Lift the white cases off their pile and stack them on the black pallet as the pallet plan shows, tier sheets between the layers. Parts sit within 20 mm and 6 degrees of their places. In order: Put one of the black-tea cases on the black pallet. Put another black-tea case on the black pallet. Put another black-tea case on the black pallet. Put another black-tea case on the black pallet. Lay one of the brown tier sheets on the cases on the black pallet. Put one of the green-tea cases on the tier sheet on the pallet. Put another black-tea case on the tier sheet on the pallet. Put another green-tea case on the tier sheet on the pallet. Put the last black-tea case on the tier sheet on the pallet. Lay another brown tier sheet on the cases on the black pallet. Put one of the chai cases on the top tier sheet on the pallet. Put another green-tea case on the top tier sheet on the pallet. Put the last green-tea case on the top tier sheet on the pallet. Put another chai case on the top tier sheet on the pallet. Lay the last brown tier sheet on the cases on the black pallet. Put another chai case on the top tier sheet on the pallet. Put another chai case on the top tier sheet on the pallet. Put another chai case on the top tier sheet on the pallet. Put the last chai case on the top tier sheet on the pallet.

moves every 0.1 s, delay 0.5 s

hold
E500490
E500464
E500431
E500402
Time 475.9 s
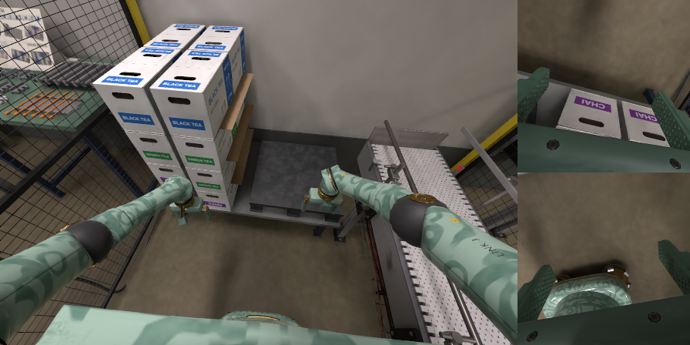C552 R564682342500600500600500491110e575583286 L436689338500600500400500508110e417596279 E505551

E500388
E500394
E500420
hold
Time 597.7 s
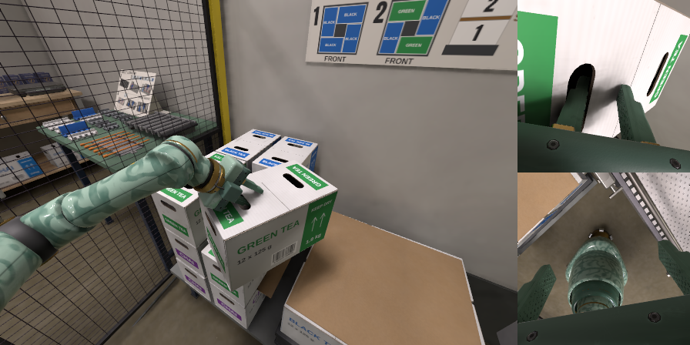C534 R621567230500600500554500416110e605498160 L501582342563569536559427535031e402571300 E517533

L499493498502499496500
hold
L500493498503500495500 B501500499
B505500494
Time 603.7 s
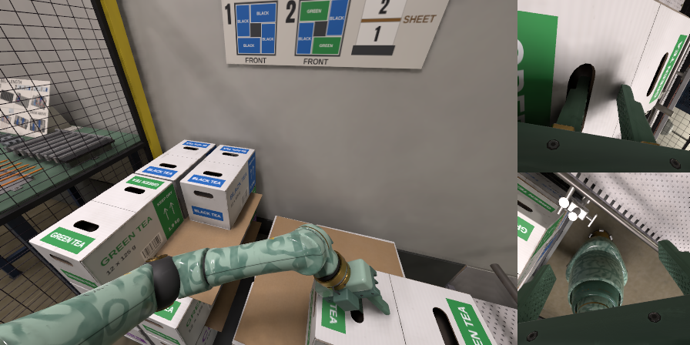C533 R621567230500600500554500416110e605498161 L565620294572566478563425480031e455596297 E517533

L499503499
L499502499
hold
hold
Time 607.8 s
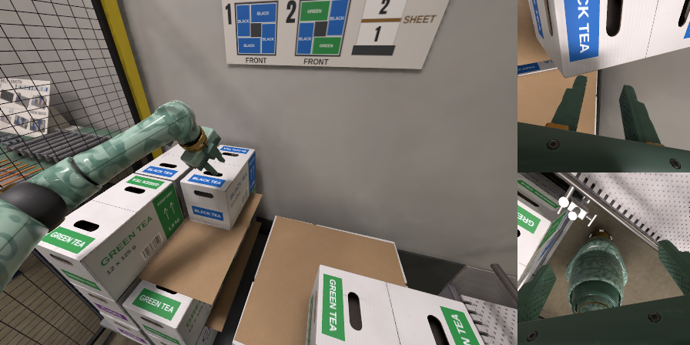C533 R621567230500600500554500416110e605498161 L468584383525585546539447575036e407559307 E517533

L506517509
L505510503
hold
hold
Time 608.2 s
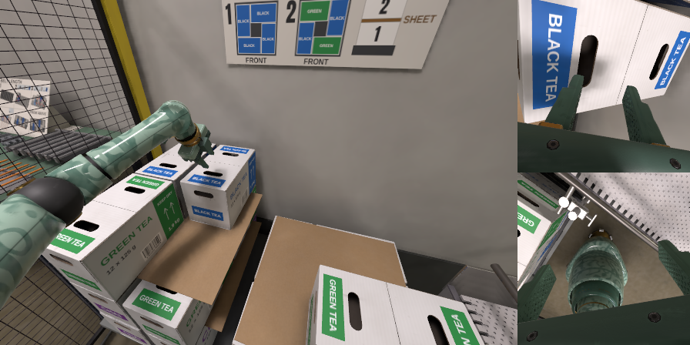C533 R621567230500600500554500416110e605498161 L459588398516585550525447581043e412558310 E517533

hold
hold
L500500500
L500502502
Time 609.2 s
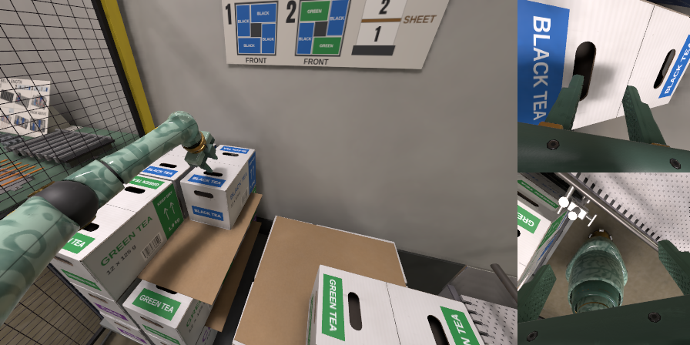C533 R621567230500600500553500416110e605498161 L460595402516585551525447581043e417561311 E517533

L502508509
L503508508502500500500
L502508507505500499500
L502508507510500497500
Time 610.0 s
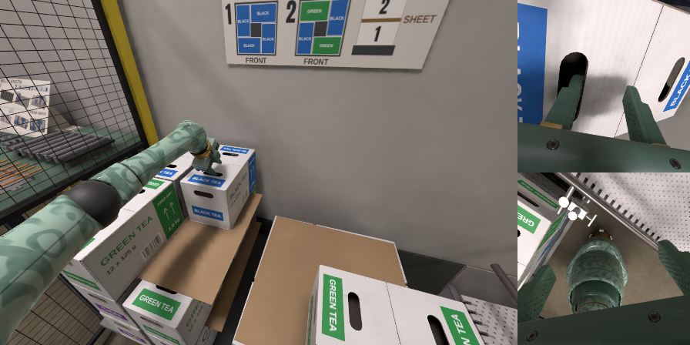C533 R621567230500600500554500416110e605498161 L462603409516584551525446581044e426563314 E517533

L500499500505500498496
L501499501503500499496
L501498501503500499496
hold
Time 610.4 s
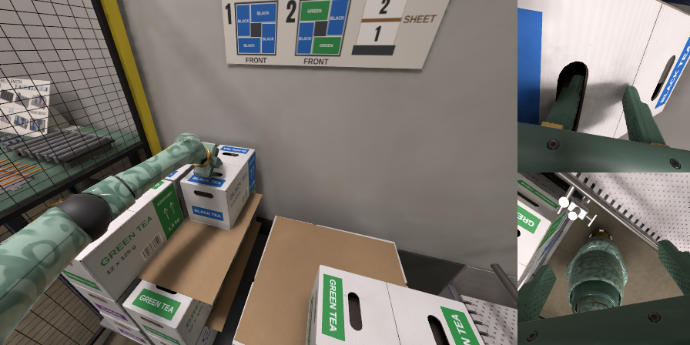C533 R621567230500600500554500416110e605498161 L463605411520573566521431570041e420568310 E517533

L500497502503500499496
hold
hold
hold
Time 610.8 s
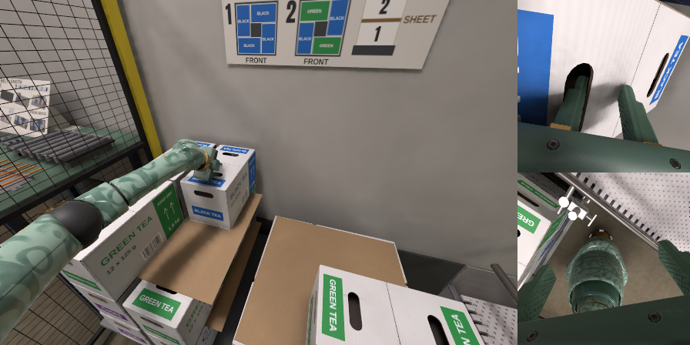C533 R621567230500600500554500416110e605498161 L463606411521568570520427565034e417570309 E517533

L500490501
L500483500
L499474497
L499464493
L500456491
L502449489
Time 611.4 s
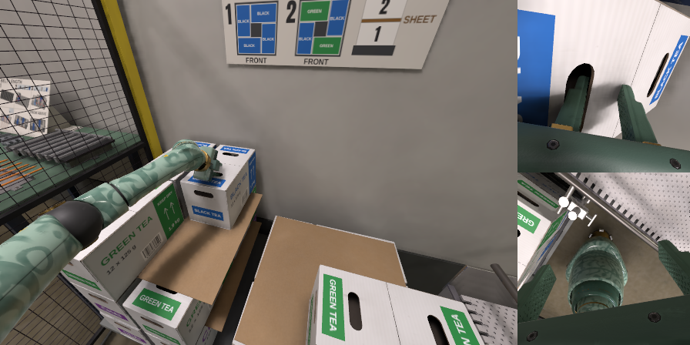C533 R621567230500600500553500416110e605498161 L463606411521568570520427565032e417570308 E517533

L506444489506499497500
L510440491507498497500
L512439492507498497500
L511439491506498498500
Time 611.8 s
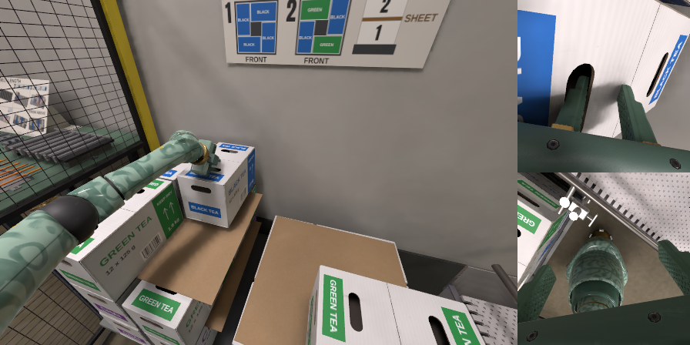C534 R621567230500600500553500416110e605498160 L462598408520570568521429567032e415568308 E517533

L509438490506496498500
L509438491507495498500
L509440492507495497500
L509446492506495497500
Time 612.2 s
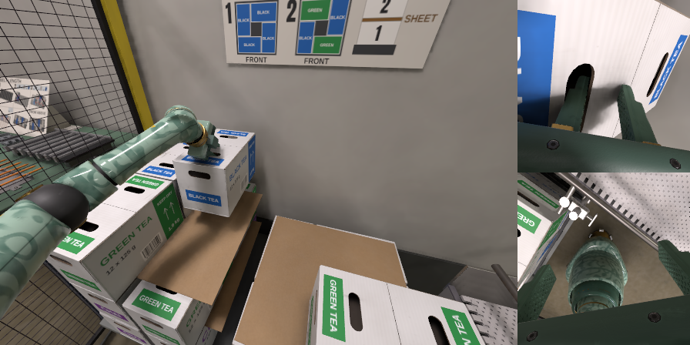C534 R621567230500600500553500416110e605498160 L465580404518570569519429568032e413561309 E517533

L506457494506495498500
L504469496506497499500
L502480497
hold
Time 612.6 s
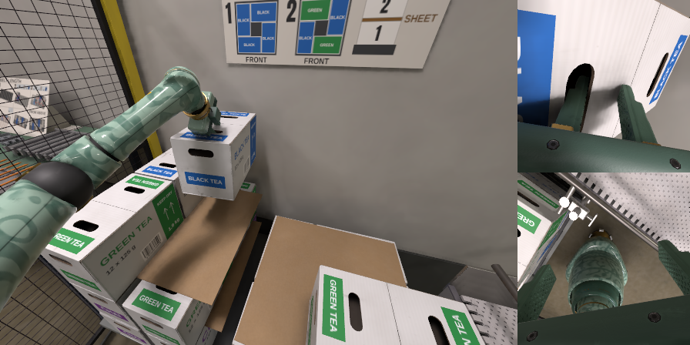C534 R621567230500600500554500416110e605498160 L468561401513570570515429569032e417552312 E517533

hold
hold
hold
hold
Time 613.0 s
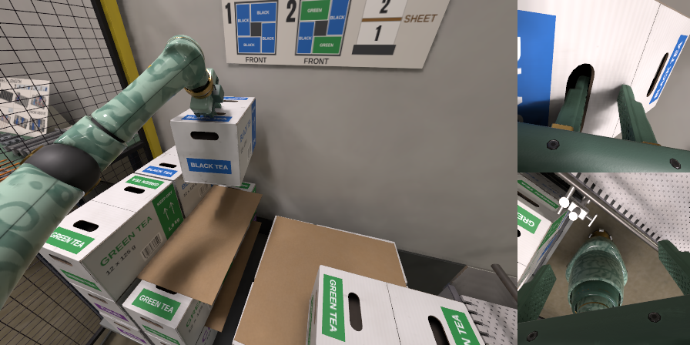C534 R621567230500600500554500416110e605498160 L470547400509569572509428569032e422545314 E517533

L501491496
L501490495
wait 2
L500492497
hold
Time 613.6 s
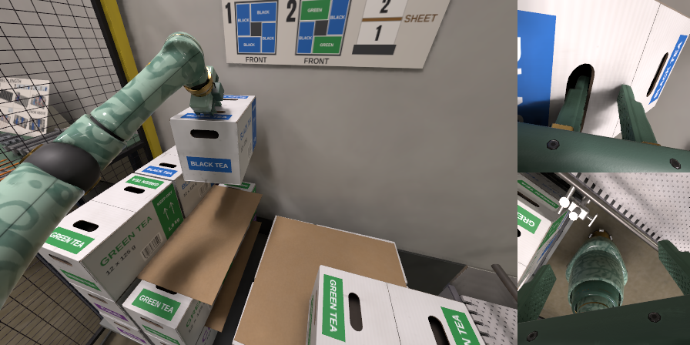C534 R621567230500600500554500416110e605498160 L471545400509569572509427568032e423544314 E517533

B499499498
B497496489
B494491476
B490485462
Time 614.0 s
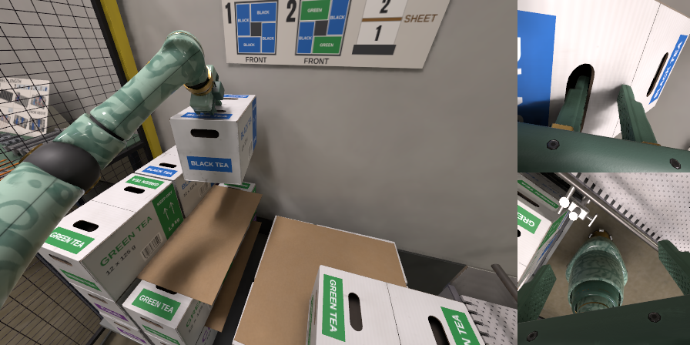C534 R621567230500600500553500416110e605498160 L471545399509569572509427568032e423544314 E517533

L505491495 B486480449
B482476439
L502492495504500499500 B480474431
L500492495 B479473427
B478472426
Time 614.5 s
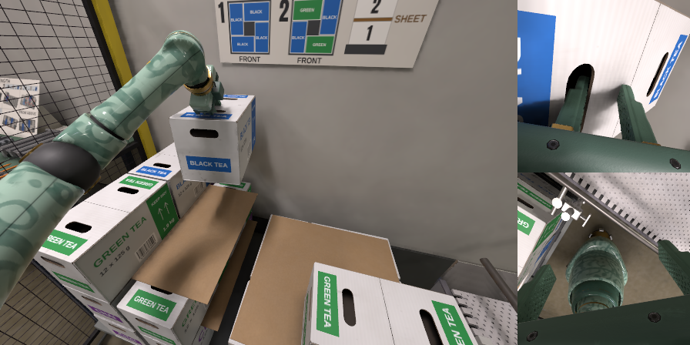C534 R622567229500600499553499416110e606498160 L471545399508569572509428568032e423544314 E517533

B479472428
B481474432
B483477440
B486481451
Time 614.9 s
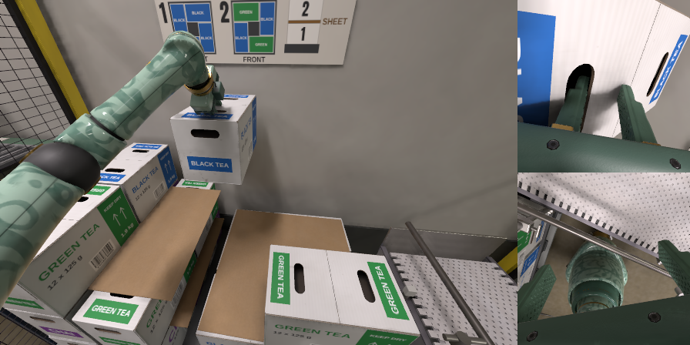C534 R621567230500600499554500416110e605498160 L471545399509569572509427568032e423544314 E517533

B490486464
B494491478
hold
hold
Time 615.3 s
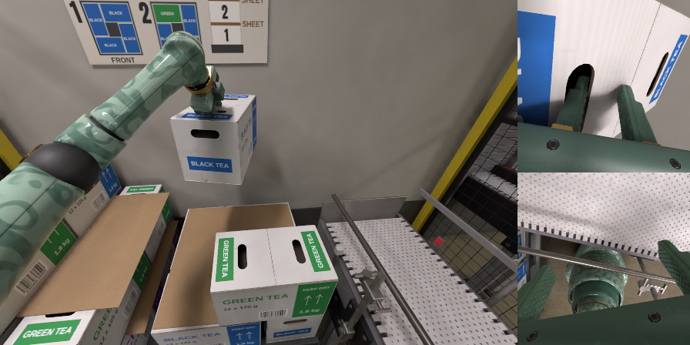C534 R621567230499600500554500416110e604498160 L471545399509568572509427568032e422544314 E517533

hold
L500492497505500499500
hold
L501492497505500499500
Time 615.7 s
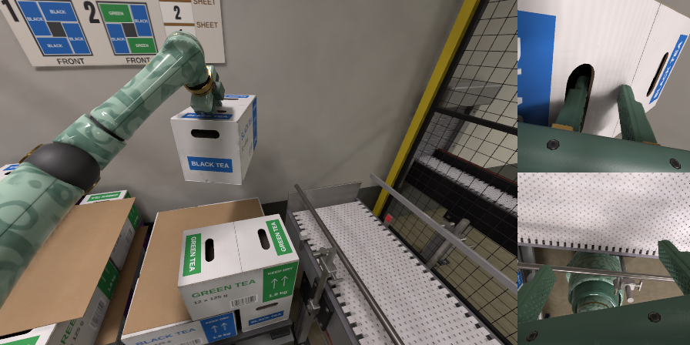C533 R621567230499600500554500416110e604498160 L471545399510569572509427568032e422544315 E517533

L499493497
L499493497505500500500
hold
L501492497
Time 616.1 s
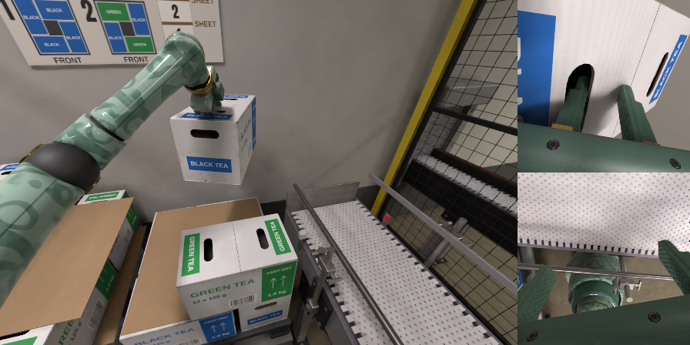C534 R621567230500600500554500416110e605498160 L471545399509568573509427568032e422544314 E517533

L501493496503499500500
L503493496504496499500
L507495497505494499500
L509505499505493499500
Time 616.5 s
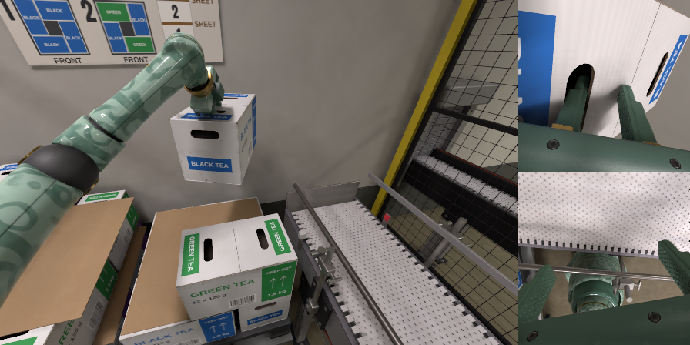C534 R621567230500600500554500416110e605498160 L471545399509567574509426567032e422545314 E517533

L510519501503494499500
L510533503502494500500
L509539503502493500500
L509543502503493501500
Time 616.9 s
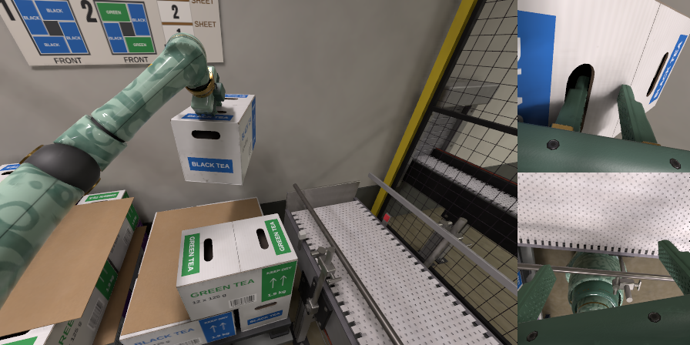C534 R621567230500600500553500416110e605498160 L471545399507567574507426567032e423545314 E517533

L509543501502494500500
L510544499502495500500
L510544498502495501500e512518500
L510544496502496502500e512516499
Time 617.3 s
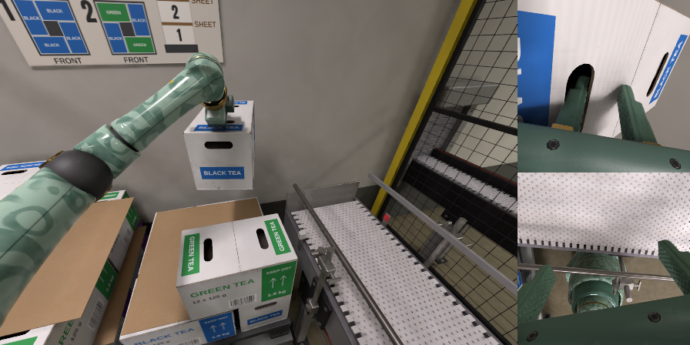C534 R621567230500600500554500416110e605498160 L475555401499566575499425566032e427549315 E517533

L509543496502497501500e512517498
L509543495502497500500e514519498
L509543494502496501500e516518498
L509540494503497501500e517517497
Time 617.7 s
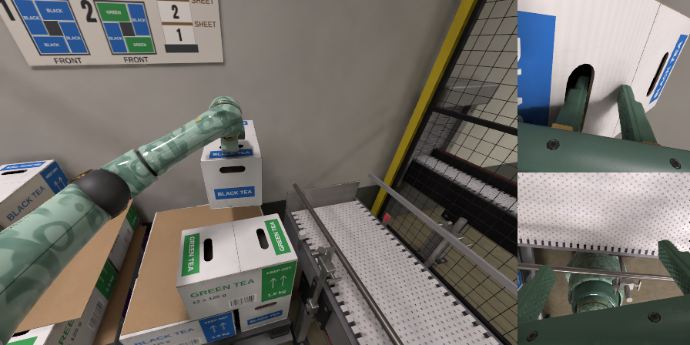C534 R621567230500600500554500416110e605498160 L479574403492566575492425566032e431559315 E517533

L507533495503498501500e516515497
L504522495e513510499
L502512495502499502506e509506501
L501500497e505503502
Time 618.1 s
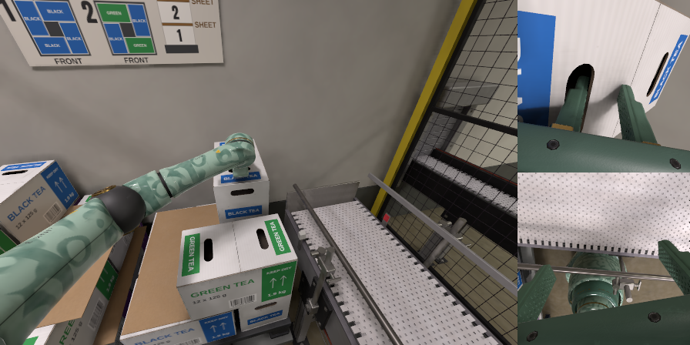C534 R622567230500600500554500416110e605498160 L484599403487566574487425565032e437567314 E517533

Le502502501
hold
hold
hold
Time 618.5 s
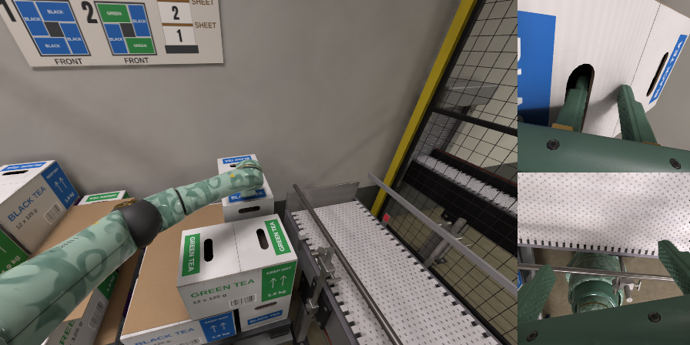C534 R622568230500600500554500416110e605498160 L487617402484566573484425564032e443573312 E517533

L500493499504500502500
hold
hold
hold
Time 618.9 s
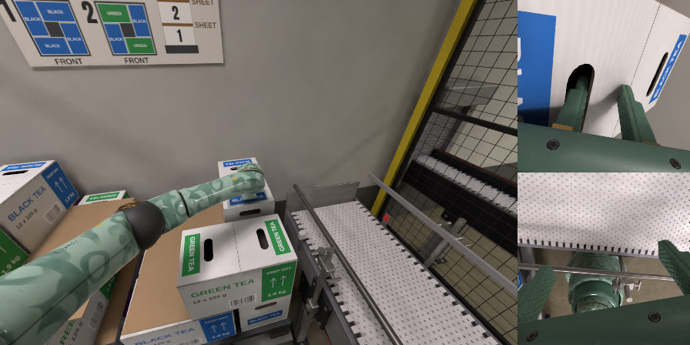C534 R622568230500600500554500416110e605498160 L487619401483567572484426565032e444574312 E517533

hold
hold
L500492499
L500492500
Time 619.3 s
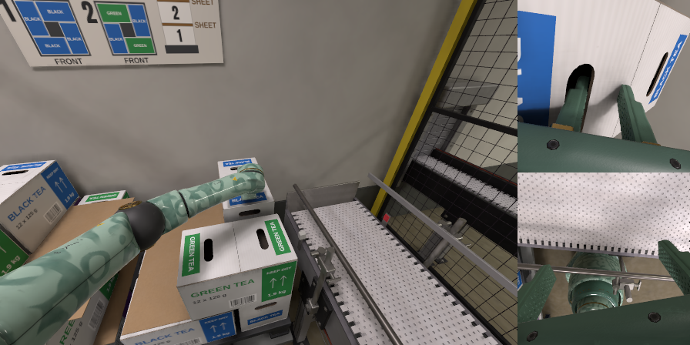C534 R622568230500600500554500416110e605498160 L487619402482566573485425565032e444574312 E517533

hold
hold
hold
L501498495503500500500
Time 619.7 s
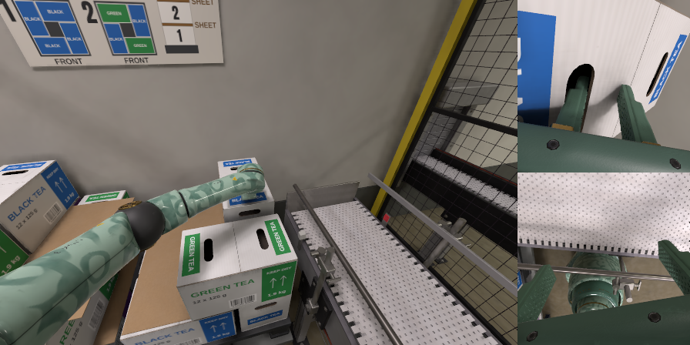C534 R622568230500600500554500416110e605498160 L487619402483567572485425565032e444574312 E517533

L502503492
L503509490503499501500
L503509490
L502508492503500501500
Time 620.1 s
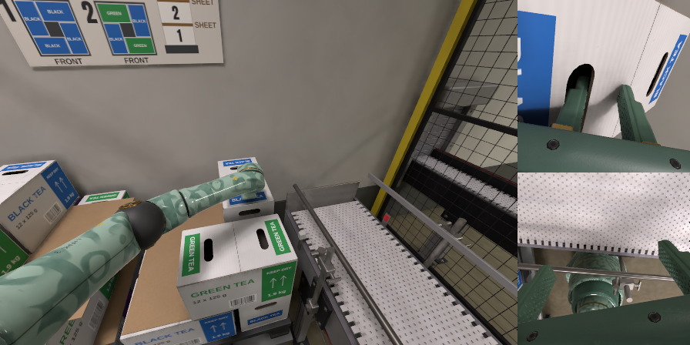C534 R622568230500600500554500416110e605498160 L487619402483567573485425565032e445574312 E517533

L501505496
L500503498503500501500
L500501498
hold
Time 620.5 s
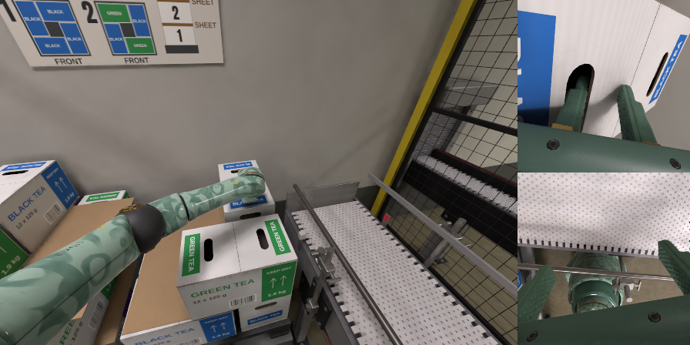C534 R622568230500600500554500416110e605498160 L488622400482567572484426565032e445576311 E517533

L500497498
hold
hold
L498499499497500500510
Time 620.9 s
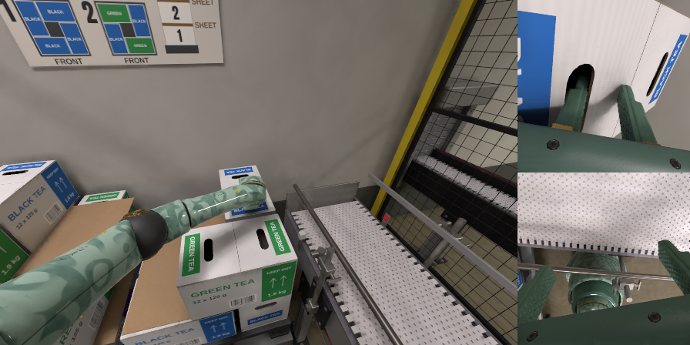C534 R622568230500600500554500416110e605498160 L488628399482567572484426565032e446578310 E517533

L497498498495500499506
L498499496492500499500
L500499493490500498500
L501493488486499497500
L503486484485499497500
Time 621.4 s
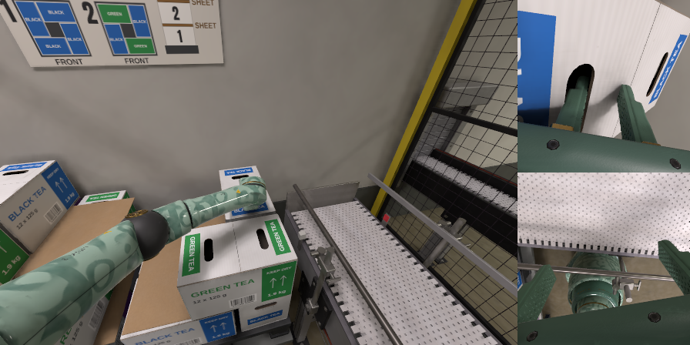C533 R622568230500600500554500416110e605498161 L488628399482568572484426566032e446578310 E517533

L505476481489500498500
L504469479494501499500
L499466480498505500500
L493465483500510502500e470493503
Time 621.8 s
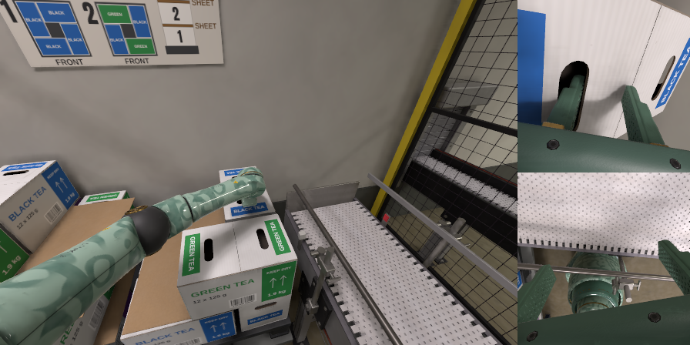C533 R622568230500600500554500416110e605499161 L488627398484577562482436575042e447576311 E517533

L487468487500514504500
L484471490500517505500
L483473491500518505500
L483474491500518504503
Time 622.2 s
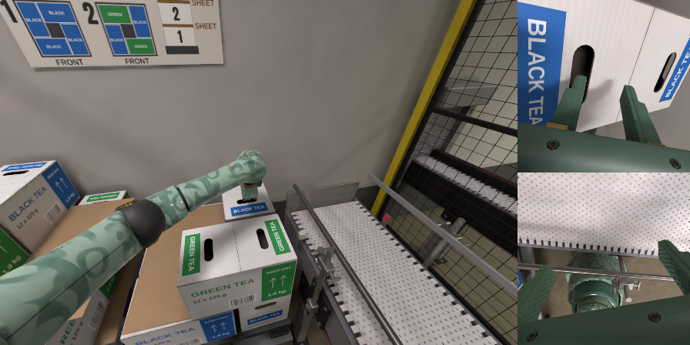C533 R622568230500600500554500416110e605499161 L490616390487585551481447583038e444573313 E517533

L483475492500517504500
L483475492500517505503
L484475492500518505500
L485477493500518504500
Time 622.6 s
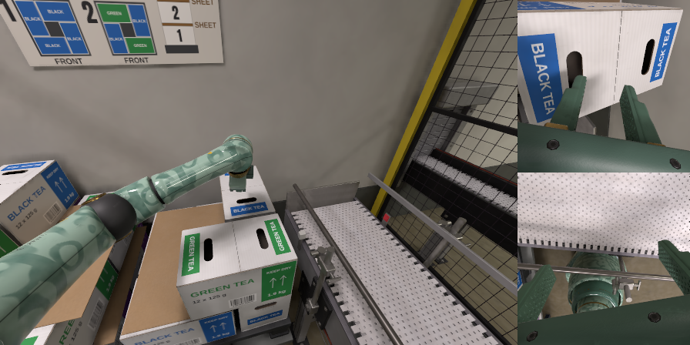C533 R621567230500600500553500415110e605498161 L484602384494584555503446584038e431569313 E517533

L487484496500515503500
L490490499500511502500
L495495500500506502500
hold
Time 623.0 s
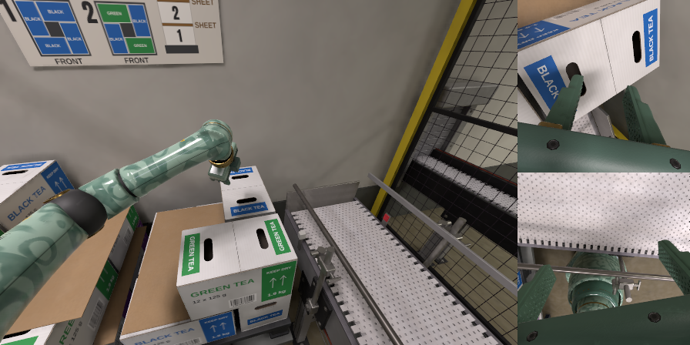C533 R621567230500600500553500416110e605498161 L477591381503583555528446579044e420565311 E517533

hold
hold
hold
hold
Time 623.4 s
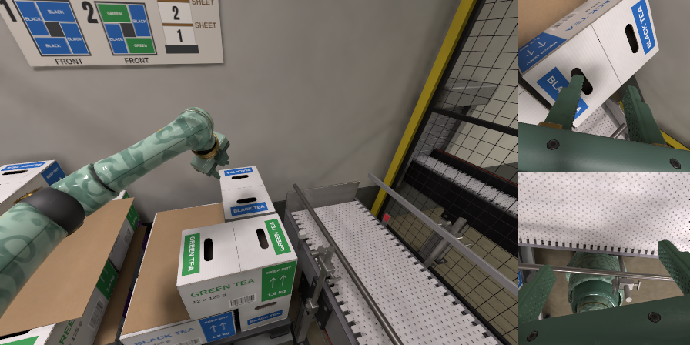C533 R621567230500600500553500416110e605498161 L473586380510583554544447572044e412562309 E517533

L500500499
L500502499
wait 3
L500500500 B499501503
B498504510
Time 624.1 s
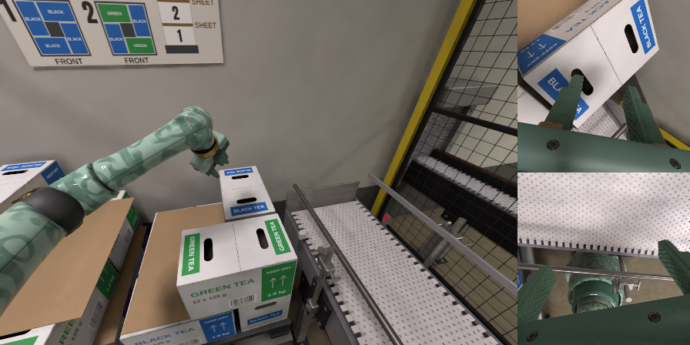C533 R621567230500600500554500416110e605498161 L473585380510583554546448572044e412562309 E517533

B495509521
B492513533
B490517543
B488521553
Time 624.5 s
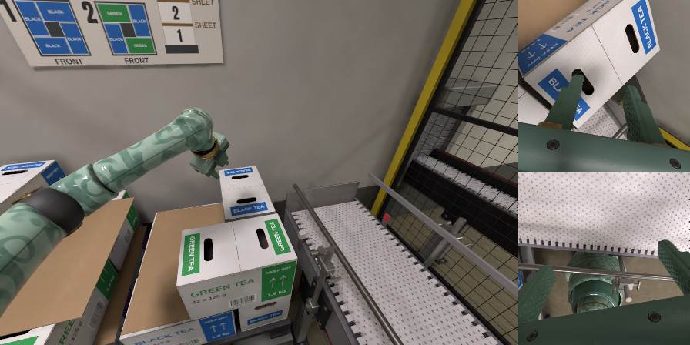C533 R621567230500600500553500416110e605498161 L473586380510583554546448572044e412563309 E517533

B485525561
B483527568
B482529574
B481531578
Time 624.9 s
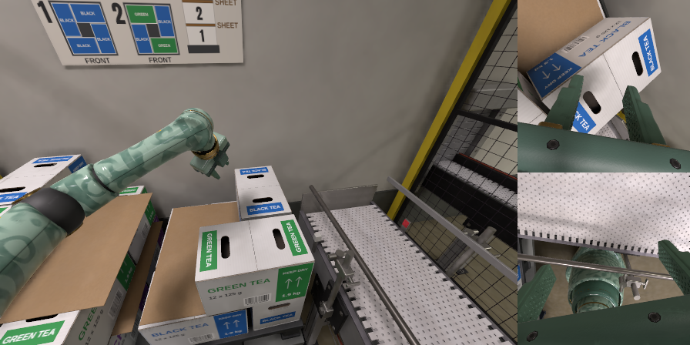C533 R621567230499600500554500416110e605498161 L472586380510583554546448572044e411563309 E517533

B481532579
L499499499 B480532580
B480531579
B481530575
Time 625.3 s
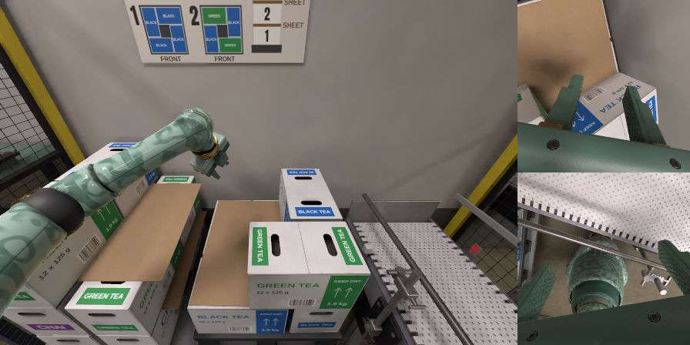C533 R621567230500600500554500416110e606498158 L473586380510583554546448572044e417563311 E517533

B483528570
B485525564
B487522556
L501499499500500500500 B489519546
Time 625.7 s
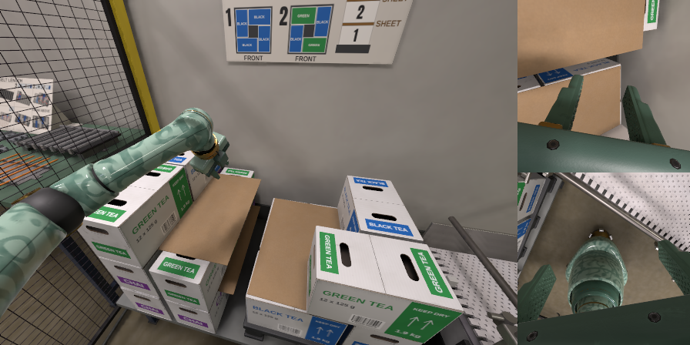C533 R621567230500600500554500416110e606498158 L472586380510583554546448572044e417563311 E517533

B492515536
B494510525
B497505514
hold
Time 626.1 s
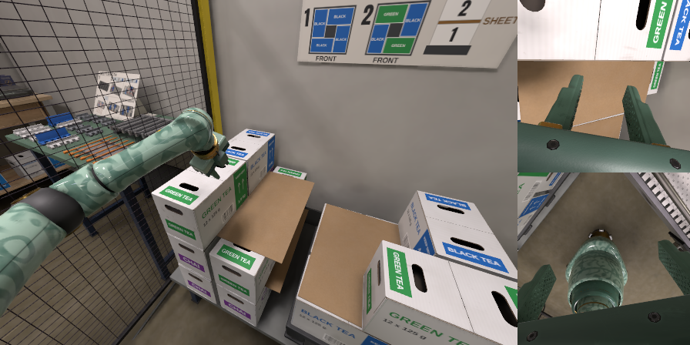C533 R622567230500600500553500416110e606498159 L473586380511583554546448572044e416563311 E517533

hold
hold
hold
L502503503
